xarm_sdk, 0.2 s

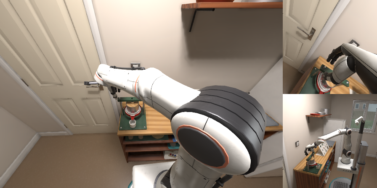R 584 281 308, 10 -2 -99, 99 -5 10, 46, tips 21 33 176, 34 100 178, 9 100 178, -14 57 93, -30 55 84. Base. Camera 25 150 774, 75 -7 -65, -9 -100 0
arm.set_servo_cartesian([584.2, 281.4, 308.0, 174.0, 0.8, 87.1])
arm.set_gripper_position(290)
arm.move_thumb(21.2, 32.6, 176.5)
arm.move_index(34.0, 100.2, 177.6)
arm.move_middle(9.0, 100.4, 178.1)
arm.move_ring(-13.8, 57.3, 93.2)
arm.move_little(-30.2, 55.3, 84.2)
base.move(0.0, 0.0, 0.0)

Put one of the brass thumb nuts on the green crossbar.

arm.set_servo_cartesian([584.3, 281.1, 308.3, 174.1, 0.8, 87.1])
arm.set_gripper_position(352)
arm.move_thumb(21.2, 16.6, 179.5)
arm.move_index(31.0, 119.2, 181.6)
arm.move_middle(6.9, 79.4, 163.1)
arm.move_ring(-13.9, 57.3, 93.1)
arm.move_little(-29.8, 55.3, 84.2)
base.move(0.0, 0.2, 0.0)
